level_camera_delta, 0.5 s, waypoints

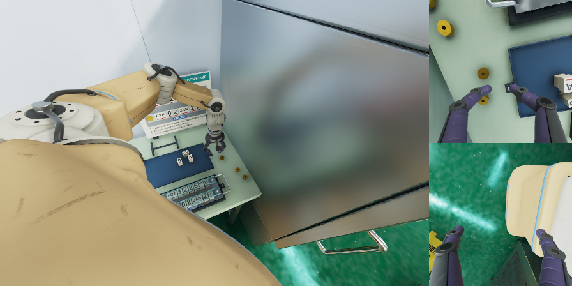R 210 923 -297, 0 100 0, -73 0 68, 126, tips 0 -74 146, 0 74 147. L 1 622 453, 0 100 -1, -98 0 -21, 32, tips 0 24 146, 0 -24 147. Base. Head 43 50. Camera 1519, 0 77 64, 100 0 0

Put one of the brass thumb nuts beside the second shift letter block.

R500500500t500500500i500500500 L531511554501457500501i500500499 B500500500
